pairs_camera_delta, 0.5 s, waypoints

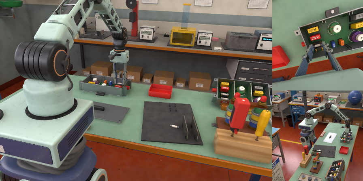R -98 -61 1215, -3 89 45, -97 -14 21, 37. Base. Camera 555, 3 -89 -45

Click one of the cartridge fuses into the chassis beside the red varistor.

position x=-1 y=+18 z=+10 rotation rx=-0.3 ry=-0.6 rz=+0.2 grip=-9 | base forward=+0 left=+0 turn_left=+0.0
